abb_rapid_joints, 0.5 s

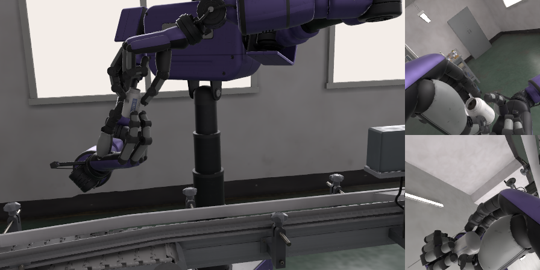R joints 26 -1 -36 69 142 -66 59, 659 158 1183, -16 30 94, 11 95 -29, 58, tips 25 40 217, 43 123 219, 10 125 219, -18 74 101, -39 73 92. L joints 111 64 -105 126 91 -30 11, 649 179 1242, 16 -30 -94, -55 77 -34, 41, tips 27 -48 218, 42 -116 219, 11 -114 219, -17 -75 98, -39 -73 89. Torso joints 583. Camera 1556 1073 1391, -79 -57 -22, -57 82 -3
T_ROB_R: MoveAbsJ [25.9,-1.0,-36.0,69.2,142.4,-66.4,58.5], vmax, fine, tool0;
T_ROB_R: g_MoveTo 57.6;
T_ROB_R: Set_thumb [24.9,40.2,217.4];
T_ROB_R: Set_index [43.0,123.3,219.0];
T_ROB_R: Set_middle [9.5,124.6,219.2];
T_ROB_R: Set_ring [-17.5,73.6,101.1];
T_ROB_R: Set_little [-39.2,72.8,91.6];
T_ROB_L: MoveAbsJ [110.5,63.6,-105.4,126.1,90.6,-29.9,11.4], vmax, fine, tool0;
T_ROB_L: g_MoveTo 40.9;
T_ROB_L: Set_thumb [26.5,-48.0,217.5];
T_ROB_L: Set_index [41.7,-116.5,219.3];
T_ROB_L: Set_middle [10.6,-113.7,219.5];
T_ROB_L: Set_ring [-17.3,-75.0,98.4];
T_ROB_L: Set_little [-38.5,-73.0,89.4];
Set_torso [582.9];

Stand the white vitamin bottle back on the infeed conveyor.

T_ROB_R: MoveAbsJ [25.9,-1.0,-36.0,69.4,142.4,-66.3,58.5], vmax, fine, tool0;
T_ROB_R: g_MoveTo 68.9;
T_ROB_R: Set_thumb [25.4,33.8,217.4];
T_ROB_R: Set_index [42.3,129.2,218.9];
T_ROB_R: Set_middle [10.5,129.6,219.2];
T_ROB_R: Set_ring [-17.5,71.5,112.2];
T_ROB_R: Set_little [-37.2,67.2,102.2];
T_ROB_L: MoveAbsJ [113.7,64.2,-105.8,127.0,91.0,-31.8,14.0], vmax, fine, tool0;
T_ROB_L: g_MoveTo 25.9;
T_ROB_L: Set_thumb [26.5,-61.2,214.5];
T_ROB_L: Set_index [41.0,-111.0,218.2];
T_ROB_L: Set_middle [11.2,-105.6,216.9];
T_ROB_L: Set_ring [-17.6,-75.6,98.1];
T_ROB_L: Set_little [-37.6,-72.4,89.3];
